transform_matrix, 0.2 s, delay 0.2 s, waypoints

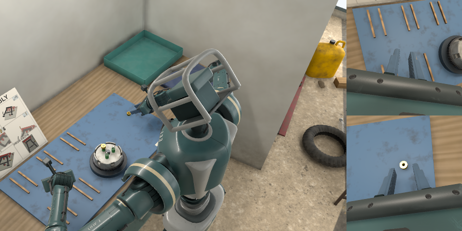R 516 -304 906, 70 12 -70, 17 -98 1, 37. L 457 263 998, 59 -30 -75, -44 -90 1, 21. Base. Camera -285 737 2233, 34 -61 -72, -82 -56 9
right matrix: 0.690 0.175 0.703 0.516 0.127 -0.985 0.120 -0.304 0.713 0.006 -0.701 0.906; gripper: 0.037
left matrix: 0.678 -0.442 0.587 0.457 -0.328 -0.897 -0.296 0.263 0.658 0.008 -0.753 0.998; gripper: 0.021
base: 0.000 0.000 0.000

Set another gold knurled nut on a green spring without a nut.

right matrix: 0.690 0.173 0.702 0.543 0.125 -0.985 0.120 -0.295 0.712 0.005 -0.702 0.874
left matrix: 0.675 -0.447 0.587 0.457 -0.331 -0.895 -0.300 0.263 0.659 0.008 -0.752 0.998
